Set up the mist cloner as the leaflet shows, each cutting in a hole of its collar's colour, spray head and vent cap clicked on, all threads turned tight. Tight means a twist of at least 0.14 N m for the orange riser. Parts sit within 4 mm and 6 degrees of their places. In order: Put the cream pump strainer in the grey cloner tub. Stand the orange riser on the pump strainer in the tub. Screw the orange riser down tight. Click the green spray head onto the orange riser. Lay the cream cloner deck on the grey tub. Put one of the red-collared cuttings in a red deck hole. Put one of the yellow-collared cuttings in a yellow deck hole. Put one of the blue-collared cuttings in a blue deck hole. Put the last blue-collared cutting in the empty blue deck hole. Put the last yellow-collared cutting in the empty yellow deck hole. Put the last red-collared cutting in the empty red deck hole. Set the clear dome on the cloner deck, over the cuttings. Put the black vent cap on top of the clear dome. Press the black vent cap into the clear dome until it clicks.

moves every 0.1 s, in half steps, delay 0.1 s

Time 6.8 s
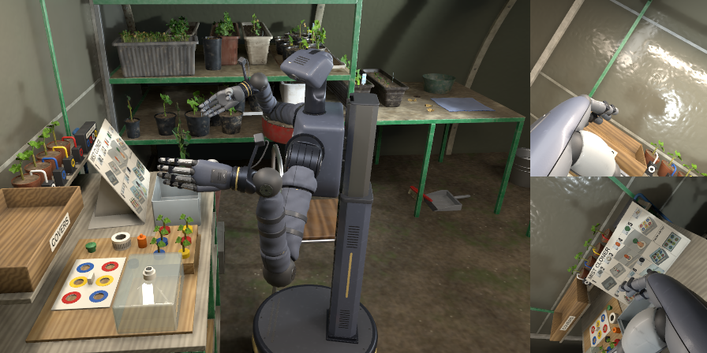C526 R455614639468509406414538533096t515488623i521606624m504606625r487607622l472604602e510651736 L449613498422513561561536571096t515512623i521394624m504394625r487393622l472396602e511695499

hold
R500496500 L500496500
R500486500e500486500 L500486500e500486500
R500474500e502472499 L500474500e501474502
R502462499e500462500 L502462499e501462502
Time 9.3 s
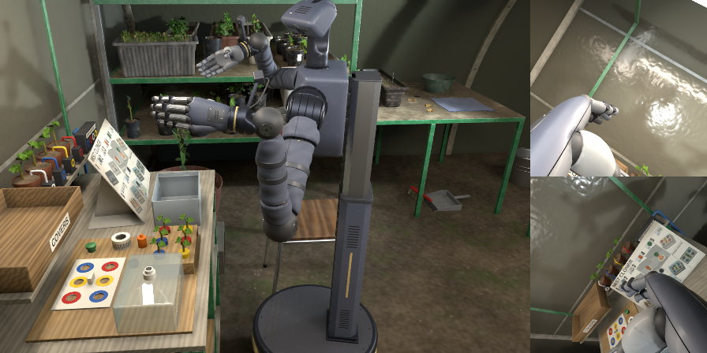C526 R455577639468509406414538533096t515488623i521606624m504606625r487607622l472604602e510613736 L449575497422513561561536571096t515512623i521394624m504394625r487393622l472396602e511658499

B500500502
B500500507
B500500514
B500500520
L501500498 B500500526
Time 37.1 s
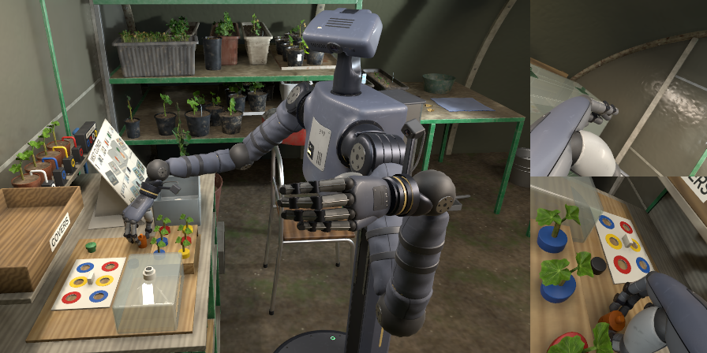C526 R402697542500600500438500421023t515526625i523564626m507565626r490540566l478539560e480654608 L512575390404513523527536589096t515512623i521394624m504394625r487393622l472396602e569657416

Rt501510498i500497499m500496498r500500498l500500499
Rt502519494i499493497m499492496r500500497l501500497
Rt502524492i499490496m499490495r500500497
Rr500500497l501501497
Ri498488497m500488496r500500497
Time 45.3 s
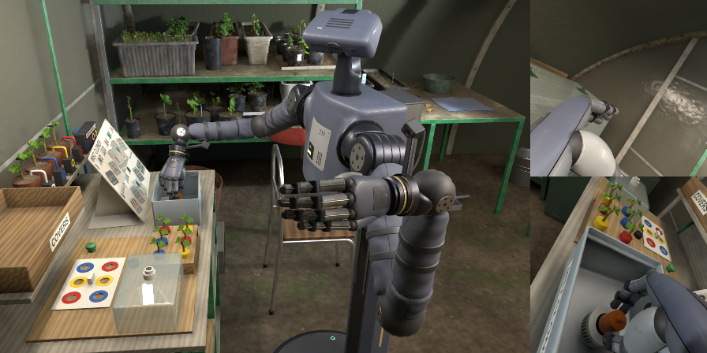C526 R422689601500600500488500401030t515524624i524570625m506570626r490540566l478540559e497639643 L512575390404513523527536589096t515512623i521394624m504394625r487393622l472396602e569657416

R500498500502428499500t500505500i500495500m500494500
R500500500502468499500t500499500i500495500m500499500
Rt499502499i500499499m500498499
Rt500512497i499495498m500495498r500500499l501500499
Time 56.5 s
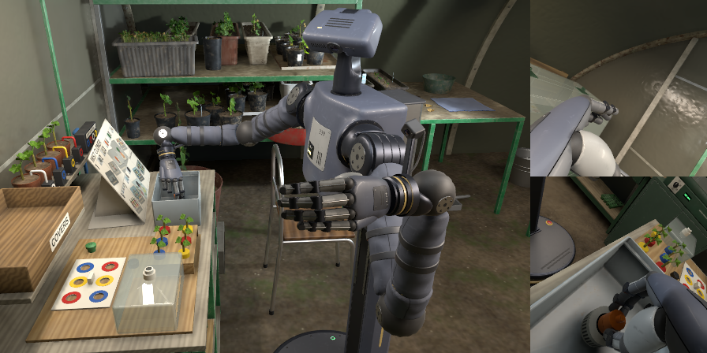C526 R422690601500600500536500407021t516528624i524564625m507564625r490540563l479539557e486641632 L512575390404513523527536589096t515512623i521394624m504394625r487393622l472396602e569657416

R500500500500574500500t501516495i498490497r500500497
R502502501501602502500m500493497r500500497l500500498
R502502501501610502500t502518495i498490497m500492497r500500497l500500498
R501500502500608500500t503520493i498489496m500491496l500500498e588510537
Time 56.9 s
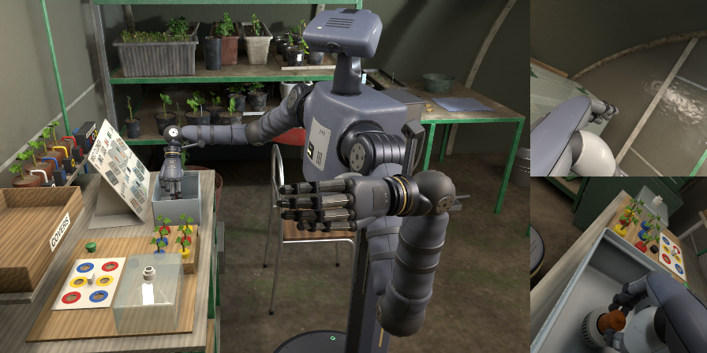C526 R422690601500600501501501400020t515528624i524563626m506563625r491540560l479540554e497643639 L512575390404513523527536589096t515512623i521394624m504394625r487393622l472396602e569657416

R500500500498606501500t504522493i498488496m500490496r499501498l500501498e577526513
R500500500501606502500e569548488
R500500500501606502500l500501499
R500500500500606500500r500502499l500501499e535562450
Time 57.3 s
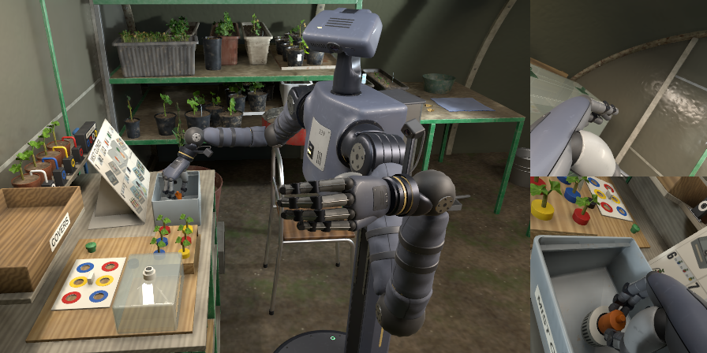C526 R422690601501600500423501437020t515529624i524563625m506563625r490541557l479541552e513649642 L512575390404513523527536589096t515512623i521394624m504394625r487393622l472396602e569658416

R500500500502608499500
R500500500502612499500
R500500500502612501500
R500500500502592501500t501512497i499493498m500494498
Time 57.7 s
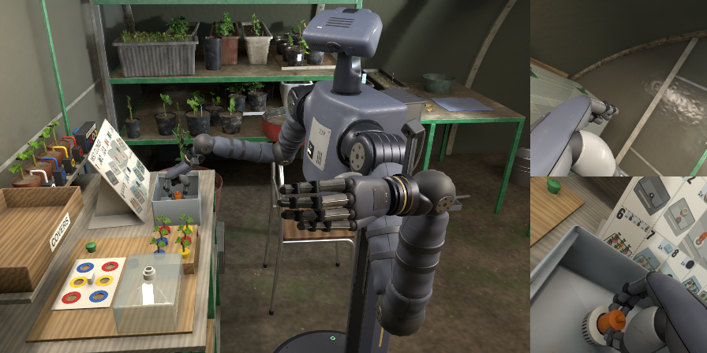C526 R422690601501600500400501501020t515529624i524563625m506563625r490542556l478542551e518662629 L512575390404513523527536589096t515512623i521394624m504394625r487393622l472396602e569657416

R499500498502548499500t500501500i500499500m500499500
Rt500499500i500501500m500501500
R500500500t501498500i500503500m500503500
R501500502500478500500t501497500i500504500m500504500
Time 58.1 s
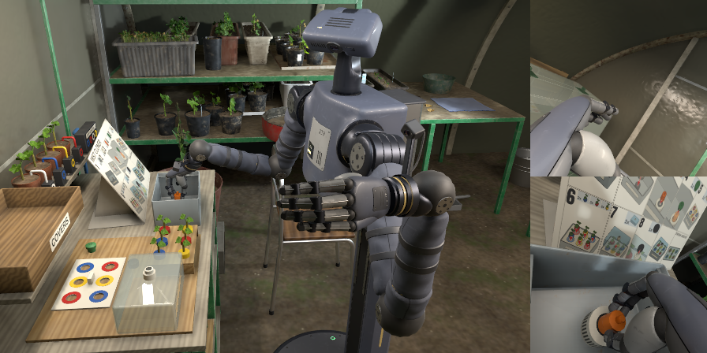C526 R422690601500600500414500551023t515527625i524564626m506564626r490542556l478542551e514668618 L512575390404513523527536589096t515512623i521394624m504394625r487393622l472396602e569657416

R500500500500436500500t500497500i500504500m500504500
R500500500500404500500i500503500r500500501l500500501
R501500502500392500500t500499500r500500503l500499504
R501500502500390500500m500501500r500499503l500499503
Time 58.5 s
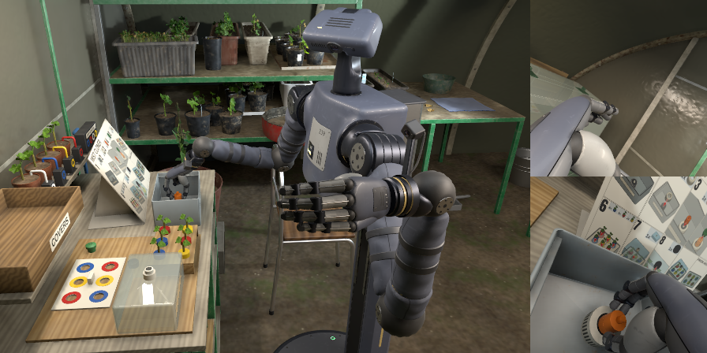C526 R422690601500600500401500513030t515524624i524569626m506569625r490542556l478542551e518663628 L512575389404513523527536589096t515512623i521394624m504394625r487393622l472396602e569657416

R500500500498392499500r500498507l501498505e478430567
R500498500498394499500l500500503
R498498501498394501500r500499505l500500503e448460515
R498498501498394501500l500500502
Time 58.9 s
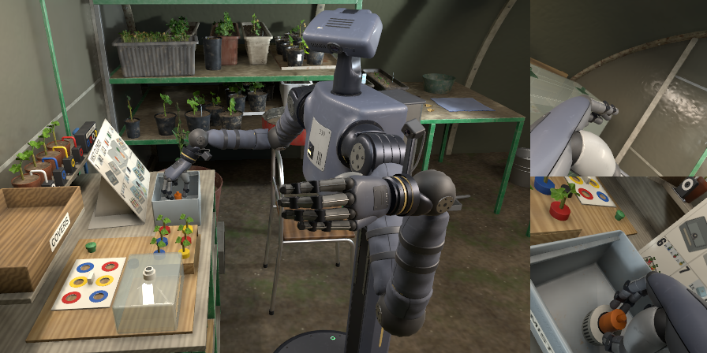C526 R422691601501600501416501445031t515523624i524570626m506570625r490540562l478540556e513648643 L512575390404513523527536589096t515512623i521394624m504394625r487393622l472396602e569658416

R500500500498392501500t500501500
R500498500498390501500t500505500i500494500m500495500l501499502
R499498498498388499500t500505500
R499498498499402498500t500505500i499494500m500495500
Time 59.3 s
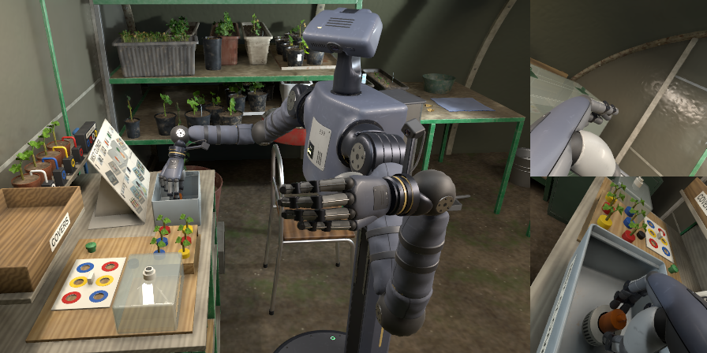C526 R422690601500600501491501400028t515525624i524568626m506569626r490540566l478539559e497643639 L512575390404513523527536589096t515512623i521394624m504394625r487393622l472396602e569657416

R500498500500444500500t499500500i499493500m500494500
Rt500507498i499495498m500497498
R501500502t500516495i499492497m500495497r500500498l500500498
R499500502502514499500t501525492i498489496m500492496r500500497
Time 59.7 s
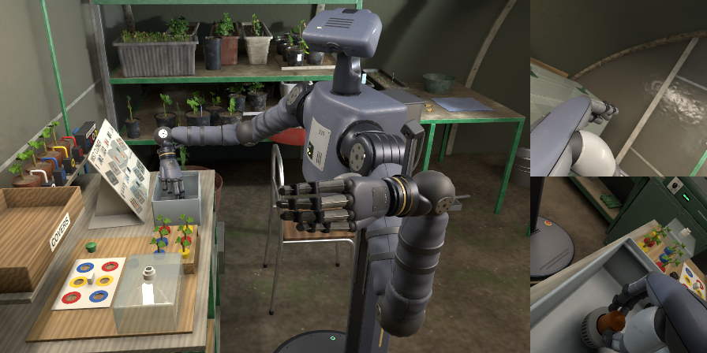C526 R422690601500600500536500407022t516526625i524563626m506564626r490540566l479539560e486641632 L512575389404513523527536589096t515512623i521394624m504394625r487393622l472396602e569657416

R500500500502556499500t502523492m500491496r500500497l501500497
R500500500501594502500i498488496m500489496r500500497
R500500500501608502500t502522493r500500497l501501497
R501500502500610500500r500500497e589512541
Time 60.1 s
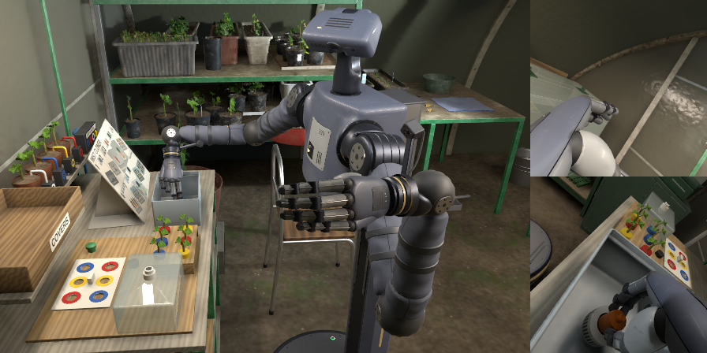C526 R422690601500600501499501400020t515529624i524563626m507564625r490540562l479539556e495643638 L512575390404513523527536589096t515512623i521394624m504394625r487393622l472396602e569657416

R500500500500608500500
R499500498501606502500r500501497l500500498e572538498
R500500500501604502500e561558472
R500500500498606501500
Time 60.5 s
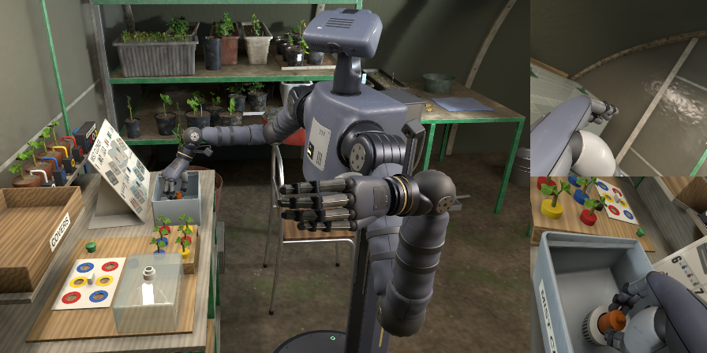C526 R422690601501600501427501431020t515529624i524563625m507564625r491540559l479540554e512647643 L512575390404513523527536589096t515512623i521394624m504394625r487393622l472396602e569657416

R500500500500608500500r499501498l500501498e524568439
R500500500502610499500
R501500502502612499500 L498500501
R501500502502604499500t502517495i498491497m499492497r500501500
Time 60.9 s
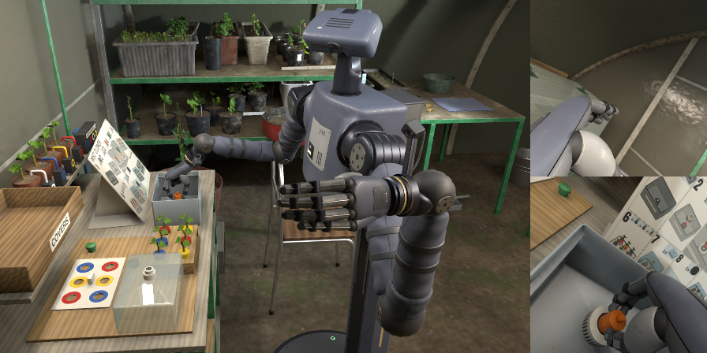C526 R422690601500600500400500494020t515529624i524563625m507564625r490541557l479541552e518662630 L512575390404513523527536589096t515512623i521394624m504394625r487393622l472396602e569657416

R501500502502566499500t501506499i499497499m500497499
Rt500499500i500501500m500501500r500500501
R500500500t500498500i500502500m500502500r500499500l500500501 L505498503
R500500500500492500500t500497500i500503500m500503500
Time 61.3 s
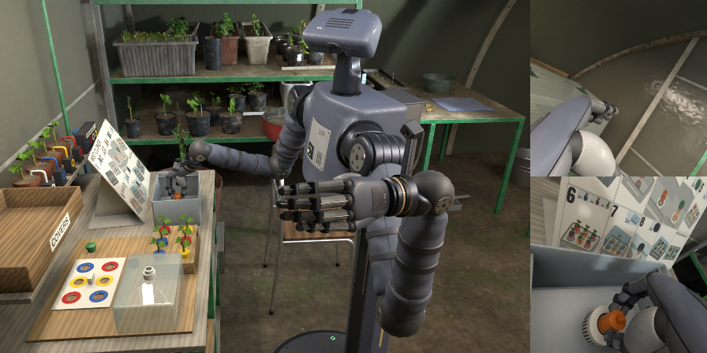C526 R422690601500600500414500551022t515528624i524564626m507565625r490542557l479541551e514669617 L512575389404513523527536589096t515512623i521394624m504394625r487393622l472396602e569657416

R500500500500454500500t500496500i500504500m500504500
R500500500500414500500i500504500r500499504l500500502
R501500502500394500500t500499500l500500503
R501500502498388501500r500501505l500499503
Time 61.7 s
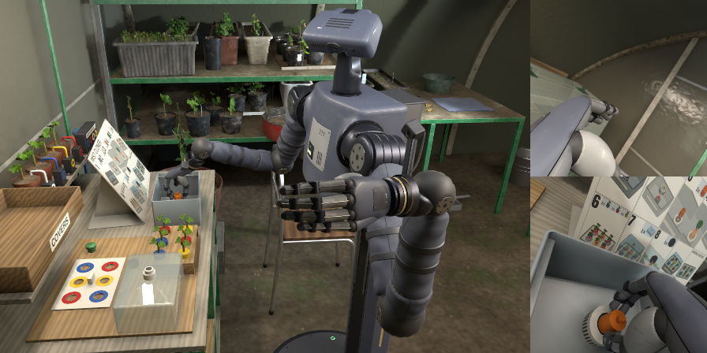C526 R422691601501600501402501521030t515524624i524569626m507569625r490540558l478541552e517665626 L512575389404513523527536589096t515512623i521394624m504394625r487393622l472396602e569657416

R500498500498390501500r500500505
R498498501498394501500r500500504l501498503e470434553
R498498501498394499500l501499503
R500498500498394499500r500500502e438470501
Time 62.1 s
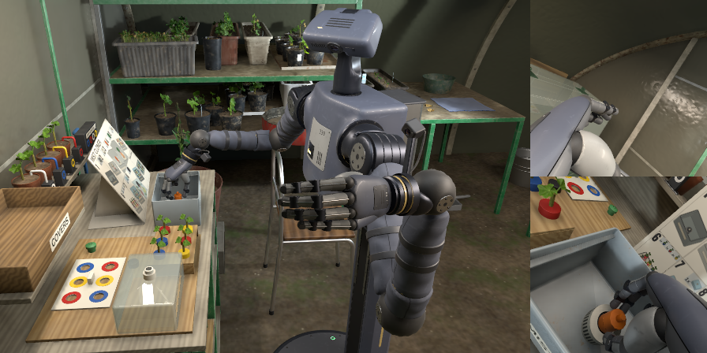C526 R422691601501600502412501453031t515524624i524570626m507570626r490540564l478540555e514649642 L512575390404513523527536589096t515512623i521394624m504394625r487393622l472396602e569657416

R498498501496392501500l500500502
R499500498496390501500t500503500i499496500m500497500
R499498498498390501500t500505500i499494500m500494500
R500498500499392498500t500505500i500494500
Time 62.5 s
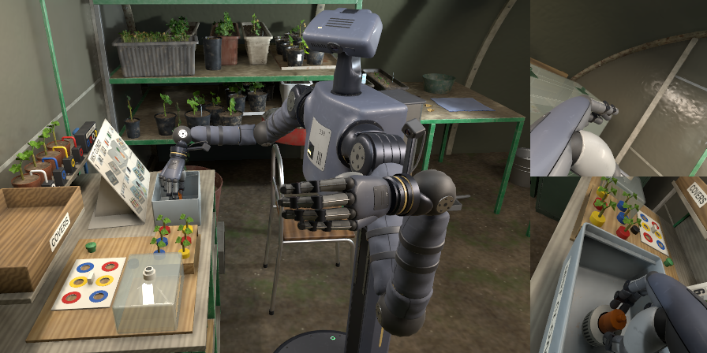C526 R422691601500600501482500402030t515524624i524569626m507569626r490540566l479539559e499644640 L512575390404513523527536589096t515512623i521394624m504394625r487393622l472396602e569657416

R498498501499426498500t500502500i500494500m500494500
R500498500500470500500t500503499i500497499m500498499
Rt500512497i499494498m499495498r500500498l500501499
Rt501521494i498491497m499492496r500500497l501500497
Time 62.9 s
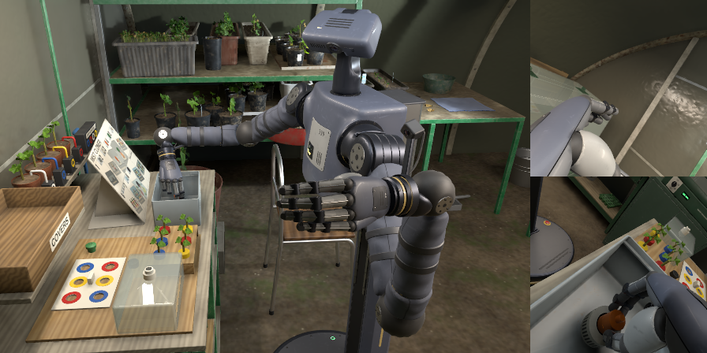C526 R421690601500600500535500406023t516526625i524564626m507564626r490540566l478539559e486642632 L512575389404513523527536589096t515512623i521394624m504394625r487393622l472396602e569657416

Rt502524492i498489496m499490495r500500497l501501497
Ri498487496m500488495r500500497
Rr500500497l500500498
R500498500r500500497l500500498
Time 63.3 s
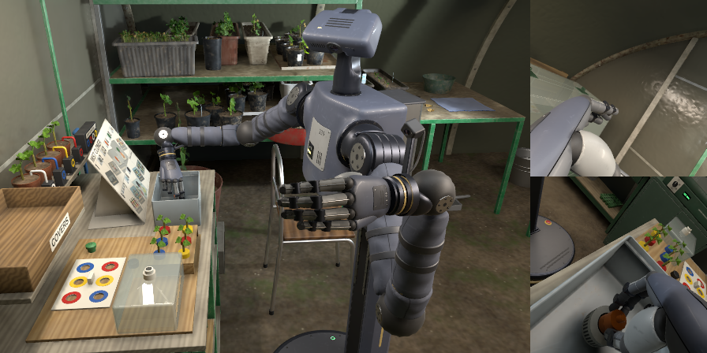C526 R422691601500600500535500406020t515529624i524564625m506564625r490540563l479540556e486642632 L512575390404513523527536589096t515512623i521394624m504394625r487393622l472396602e569657416

R500498500500516500500r500500497l500500498
R500500500500552500500 L500500500
R500500500500582500500r500501497l500501498
R501500502501594502500
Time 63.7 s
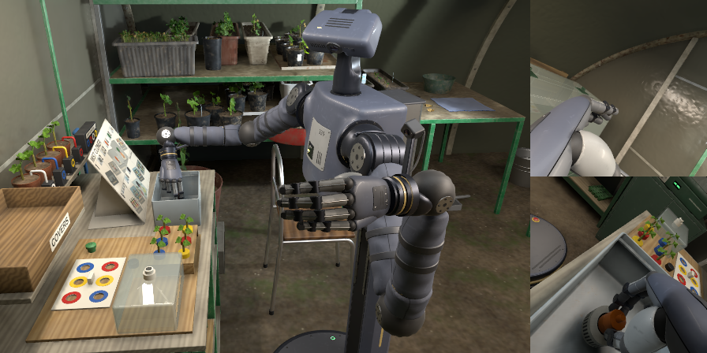C526 R422691601500600500519500402020t515529624i524563626m507564625r490540559l479540554e490643635 L512575390404513523527536589096t515512623i521394624m504394625r487393622l472396602e569657416

R501500502501598502500
R500500500500598500500r499501499l500501499e576508532
R500500500500596500500
R500500500500596500500e558518506
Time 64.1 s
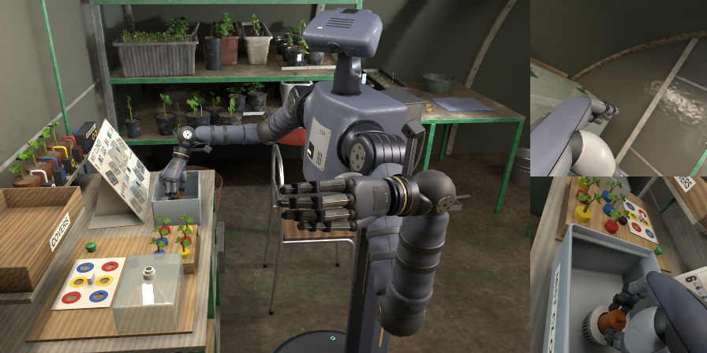C526 R422691601500600500450501414020t515529624i524563626m507564625r490541557l478541552e507644643 L512575390404513523527536589096t515512623i521394624m504394625r487393622l472396602e569658416

R500500500500598500500r500501499l500500499
R500500500500598500500e534552465
R500500500500598500500
R500500500500598500500
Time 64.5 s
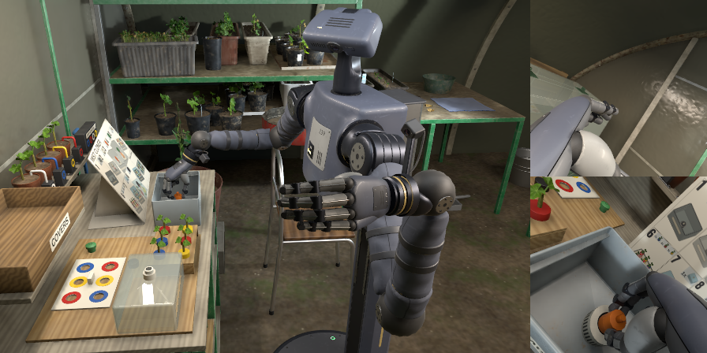C526 R422691601500600500405500468020t515529624i524563626m507564625r490542556l478542551e517651641 L512575390404513523527536589096t515512623i521394624m504394625r487393622l472396602e569657416

R500500500502598499500
R500500500502598499500
R500498500502582499500t502514496i499492497m500493497
R500498500502544499500t500502500i500499500m500499500
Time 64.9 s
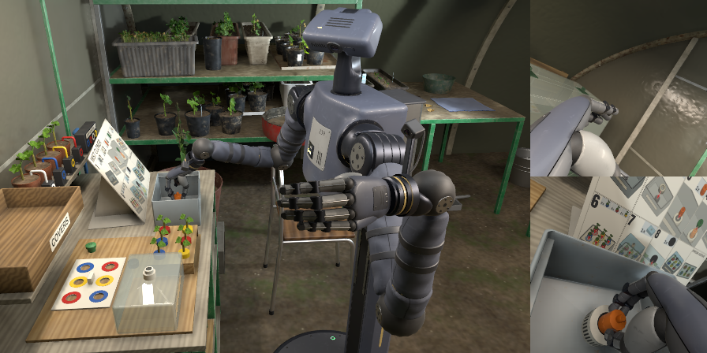C526 R422691601500600499408500539020t515529624i524563626m507564625r490542556l478542551e515665625 L512575390404513523527536589096t515512623i521394624m504394625r487393622l472396602e569657416

Rt500499500i500501500m500501500
Rt500498500i500503500m500502500
R500500500500484500500t501497500i500504500m500503500
R500502500499448498500t501496500i499505500m500504500r500499502l500499501
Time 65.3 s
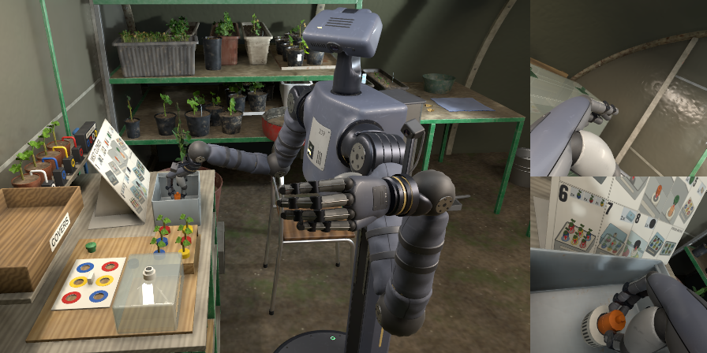C526 R422691601500600500417500556024t514526625i524565626m507566626r490542556l478542551e513667619 L512575390404513523527536589096t515512623i521394624m504394625r487393622l472396602e569657416

R500500500499418498500t501498500r500497503
R501500502500406500500r500499506l501498505
R501500502498402501500r500499504l501499504
R500500500498402501500r500500503
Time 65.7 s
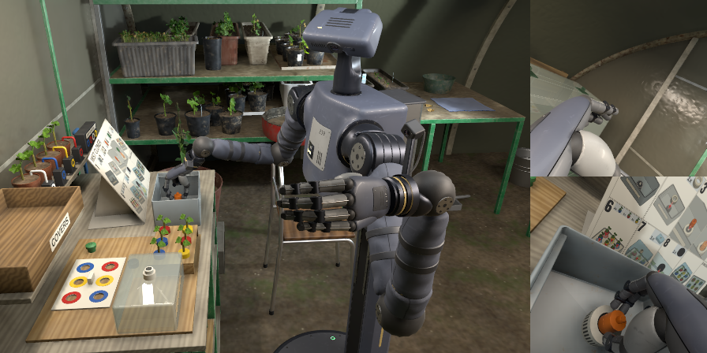C526 R422691601501600501400501508031t515523624i523570626m507569626r490540559l478540553e517659633 L512575390404513523527536589096t515512623i521394624m504394625r487393622l472396602e569657416

R499498498498402501500r500500502l500500502
R500498500498402501500i500499500r500500502e467444537
R499498502498404501500r500500502l500500502
R500500500498404501500r500500502
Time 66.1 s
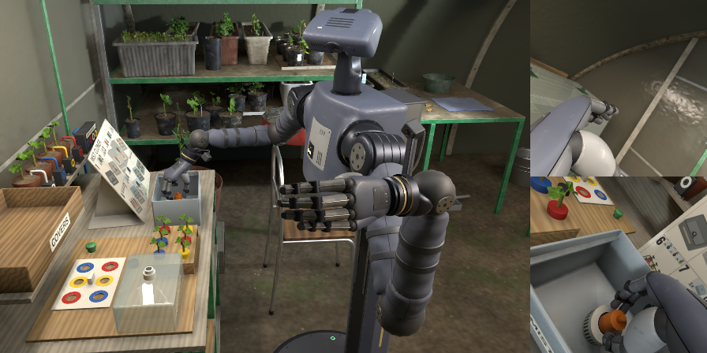C526 R422691601501600501420501440031t515523624i523570626m507570626r490540563l478539557e513645645 L512575390404513523527536589096t515512623i521394624m504394625r487393622l472396602e569658416

R498498501498402501500r500500502l501500502
R498498501498402499500
R500500500499402498500t500505500i500494500m500494500r500500501
R499500498500402500500l500500501
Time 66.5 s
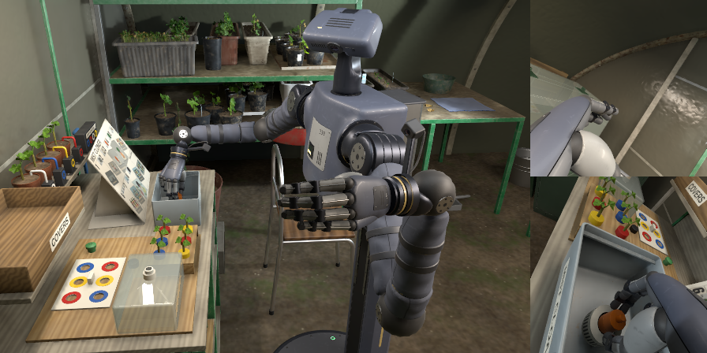C526 R422691601500600500480500402031t515523624i523569626m507570626r490540566l479539559e499642642 L512575390404513523527536589096t515512623i521394624m504394625r487393622l472396602e569657416

R500498500500418500500t500505500i500494500m500494500
R500498500500456500500t500502499i500497499m500498499
Rt500511497i499494498m499495498r500500498l500500499
Rt500519494i499490497m499492496r500500497l501500497
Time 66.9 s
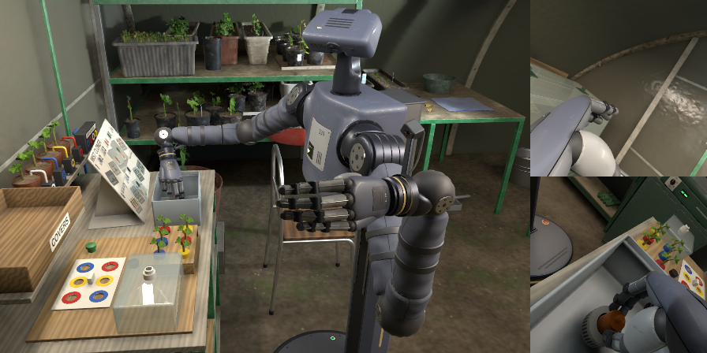C526 R421691601500600500535500406023t516526625i524565626m507564626r490540566l479539560e486640633 L512575389404513523527536589096t515512623i521394624m504394625r487393622l472396602e569657416

R501500502500516500500r500500497
R500500500500554500500t500516496r500500497l501501497
R500500500501584502500r500500497
R502500499501594502500r500500497l500500498
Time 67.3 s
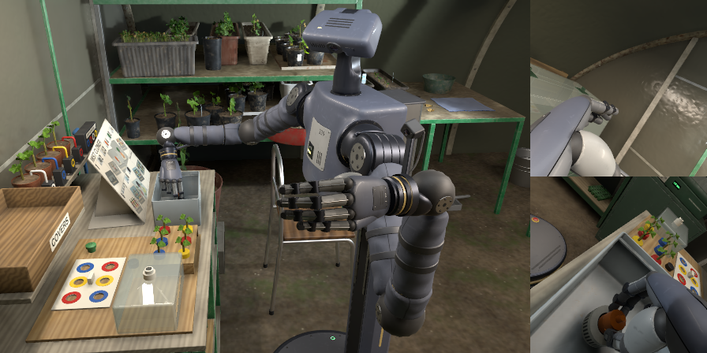C526 R422691601500600500526500403020t515528624i524564626m506564625r490540563l479539557e490641636 L512575390404513523527536589096t515512623i521394624m504394625r487393622l472396602e569657416

R501500502500596500500t502517495m500492497r500500497l500500498e579504542
R500500500500598500500t504519494i498490497m500491497l500500498
R500500500500596500500t504521493i498489496m500489496r500501497l500501498
R500500500500594500500t504522493l500501498e553510511
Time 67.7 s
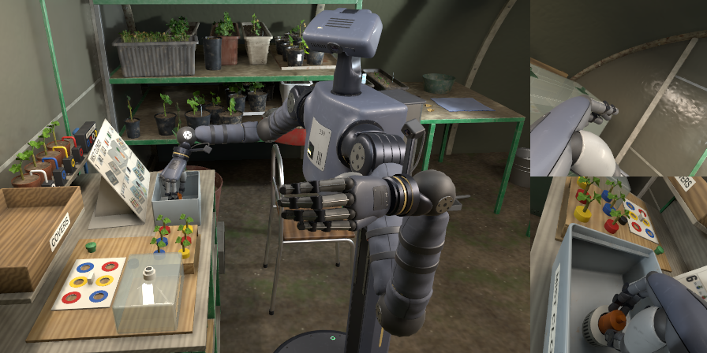C526 R422691601500600501449501414020t514528624i524563626m506564625r490540559l479540554e507642645 L512575390404513523527536589096t515512623i521394624m504394625r487393622l472396602e569658416

R500500500500594500500
R500500500501596502500r500501499l500501499e533552472
R500500500501596502500
R500500500500598500500
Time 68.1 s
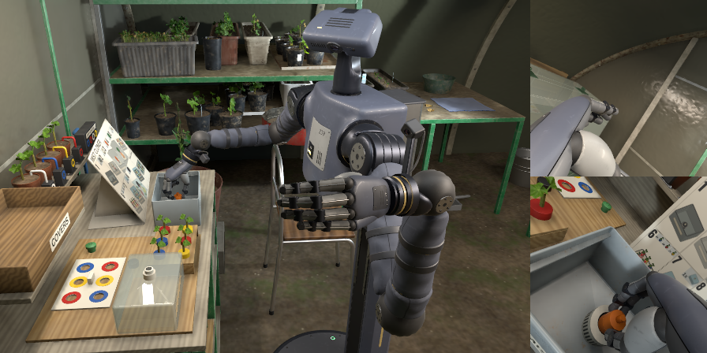C526 R422691601501600500409501458020t514529624i524563625m507564625r490541557l478541552e516647644 L512575390404513523527536589096t515512623i521394624m504394625r487393622l472396602e569658416

R500500500500598500500i497488496r499502499
R500500500500598500500t507522493m499488495
R501498502502586499500
R501498502502552499500t511522493
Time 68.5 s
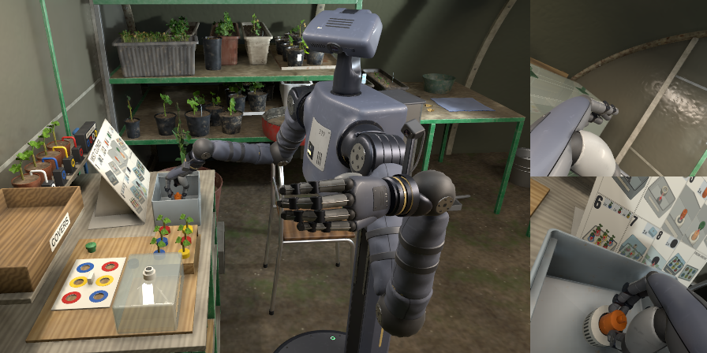C526 R422691601500600499407500537019t510529624i524562625m507565626r490543556l478542551e515662628 L512575389404513523527536589096t515512623i521394624m504394625r487393622l472396602e569657416

hold
R503498503t515522493i498490497
hold
R502500501500500500500t517522493
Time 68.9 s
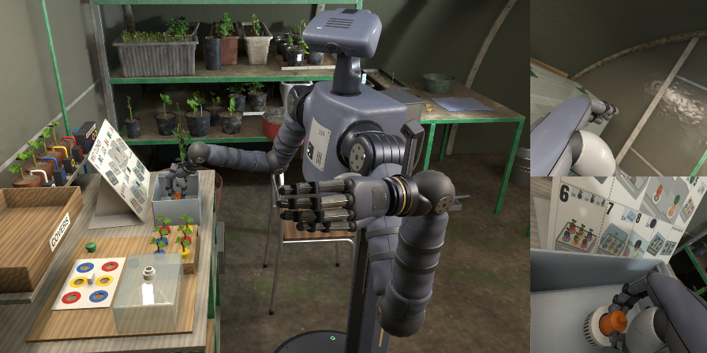C526 R421691601499600500418500557019t508529623i524562625m507565626r490543556l478542551e512666622 L512575390404513523527536589096t515512623i521394624m504394625r487393622l472396602e569657416

hold
R500498500
Rt517523492i497489496m499487494
Rt513517495i497492497m499490496
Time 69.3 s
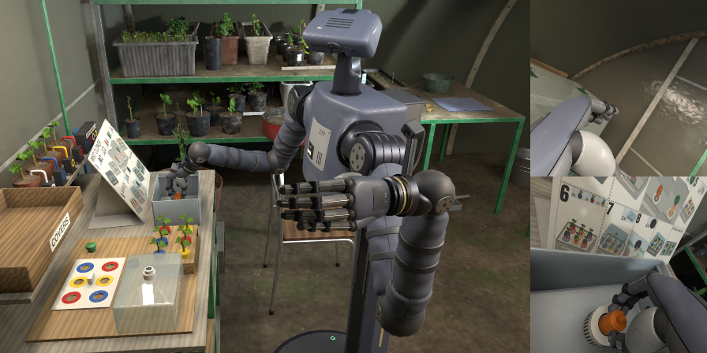C526 R421691601499600500417500556019t509529624i525562625m507565626r490543556l478542551e512666622 L512575390404513523527536589096t515512623i521394624m504394625r487393622l472396602e569658416

R501498502500498500500t504506499i499497499m500497499
R501498504499496498500t497500500i500501500m500501500
R501498504501496498500t497498500i500502500m500502500
R501498504502494499500t498498499i500503500m500503500
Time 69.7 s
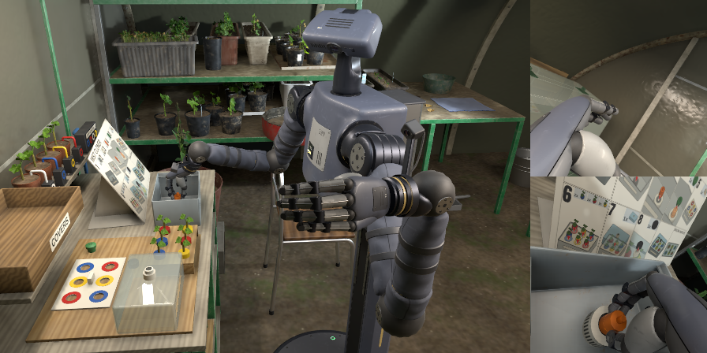C526 R421691601500600500416500554023t511527624i525563625m507566626r490543556l478542551e512665623 L512575389404513523527536589096t515512623i521394624m504394625r487393622l472396602e569658416

R502486501t498497499i500504500m500504500
R502470499t502494500i500509500m500506500r500498504l501498503
R500448500t504496501i499506500r500499504l500499503
R500434500t504498501m500502500r500498506l500498505
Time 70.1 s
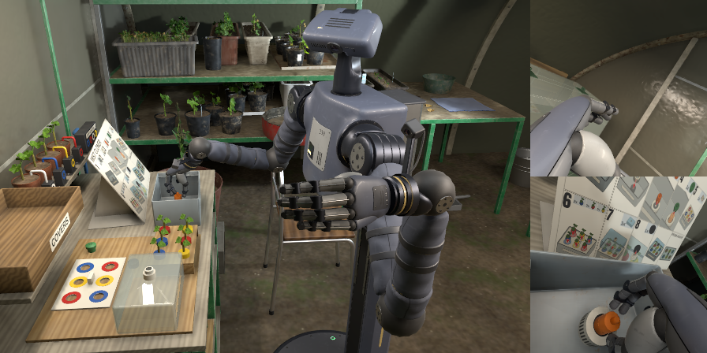C526 R422686601500600500415500552034t511522624i525571625m507572626r490542558l478541553e511664624 L512575390404513523527536589096t515512623i521394624m504394625r487393622l472396602e569658416

R500442500t503500500r500500504l500499503
R500462500t502500500r500500503l500500503
R500480500r500500502l501500502
Rm500500499r500500502
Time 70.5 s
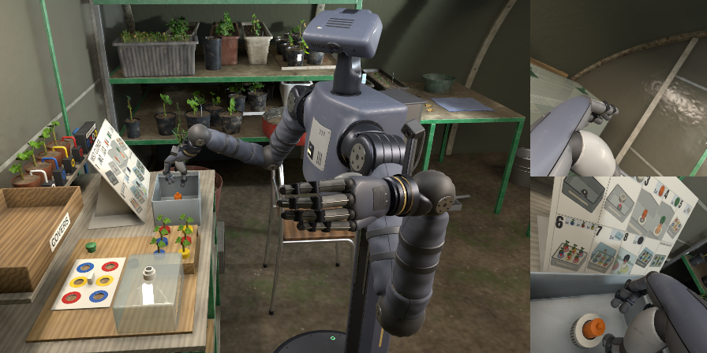C526 R422676601500600500415500552036t514521624i524572625m507573626r490541563l478540557e507662625 L512575390404513523527536589096t515512623i521394624m504394625r487393622l472396602e569658416

Rr500500502l501500501
Rl500500501
Rr500499501e500494508
Rr500499501l500499501e495480526
Re492464544
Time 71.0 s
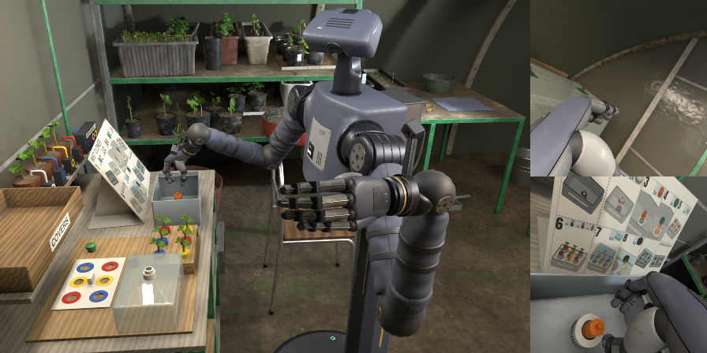C526 R422675601500600500415500552036t515521624i524572625m507573625r490541565l478540559e506661625 L512575390404513523527536589096t515512623i521394624m504394625r487393622l472396602e569657416

R498500501e490454551
Re489450549
Re490450545
Re492464529
